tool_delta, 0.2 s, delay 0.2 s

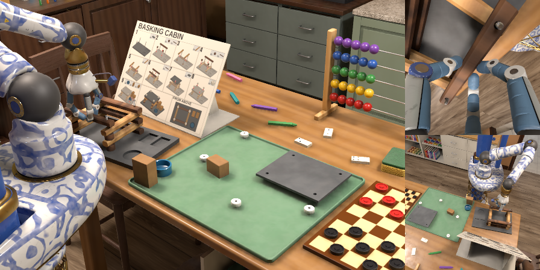R -367 726 1460, 2 100 7, -57 7 -82, 20, tips 0 -25 147, 11 9 144, -12 9 144. Base. Camera 840, -2 48 88, 100 4 0

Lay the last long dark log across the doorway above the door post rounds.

R500501509500500500502t500499500i501501500m499500500 B500500500
